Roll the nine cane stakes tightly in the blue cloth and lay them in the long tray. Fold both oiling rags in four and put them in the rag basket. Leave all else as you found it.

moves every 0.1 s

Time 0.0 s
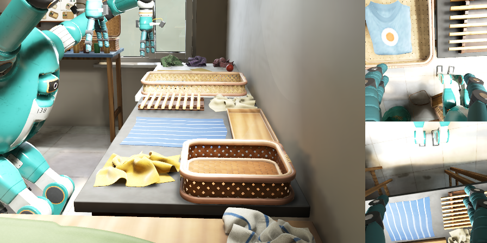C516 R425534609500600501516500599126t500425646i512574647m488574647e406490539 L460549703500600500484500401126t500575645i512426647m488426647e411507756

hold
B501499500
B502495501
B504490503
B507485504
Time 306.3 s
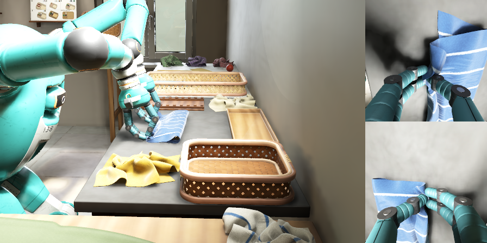C516 R470592543527596499404527505000t500494642i512506645m488507645e447522471 L471591589528596498596472494000t500506647i512495648m488493648e454496653

R494500500 L493500499
R497500499 L497500499
hold
hold
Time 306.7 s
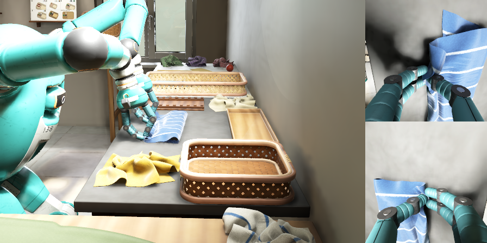C516 R469592543527596499404527505000t500494642i512506645m488507645e447522471 L470591589528596498596472494000t500506647i512495648m488493648e454496653

hold
hold
R500496500500500501500 L500496500500500501500
R501491500500500502500 L502491500500500502500
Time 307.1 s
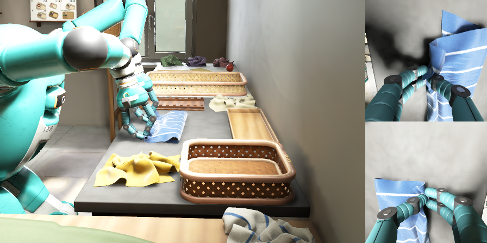C516 R469591543526596499404526505000t500494642i512506645m488507645e447521471 L470589589527596498596473494000t500506647i512495648m488493648e454496653

R503484500500500504500 L504483501500500504500
R506478499500500506500 L506477502501500505500e496502513
R508473498500500506500 L508473503500500506500e495501513
R511472497500500506500 L511470504500500507500
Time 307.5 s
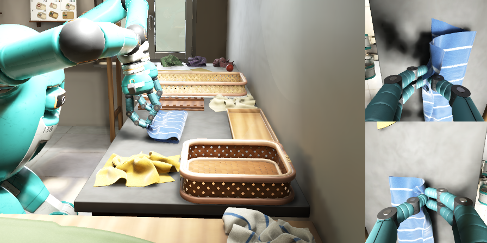C516 R472581543519598499402519505000t500494642i512506645m488507645e445517470 L473579590519598499598481494000t500506647i512495648m488493648e451495658

R515472498501500506500 L515468503500500506500
R519474497500500507500 L519470502501500506500
R523477498500500506500 L524473501501500506500
R525480499500500506500e504493510 L528477499500500506500
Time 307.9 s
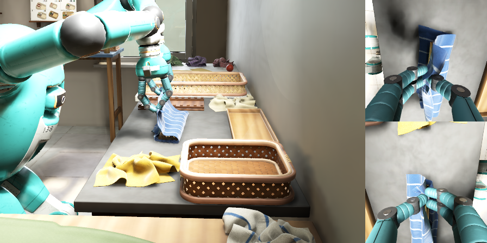C516 R480570541509600500401509505000t500494642i512506645m488507645e446514472 L482566590509600499599491494000t500506647i512495648m488493648e450494659

R527484499500500505500e506495513 L532482499500500505500
R530487499500500504500e508498515 L534485499501500505500
R532491499500500504500e509501516 L536490498501500504500
R533495498e510503517 L537495498500500502500
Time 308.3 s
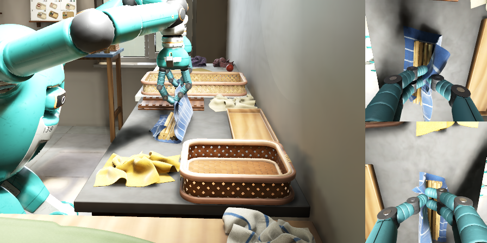C516 R494565541502600500400502505000t500494642i512506645m488507645e449513479 L497560589501600500600499494000t500506647i512495648m488493648e454496652

R533501498e509504516 L537501499500499500500
R533505499500500498500e508504515 L536505499500499497500
R533508499500500496500 L536510499500500496500
R532511498500500495500 L535512498500500495500
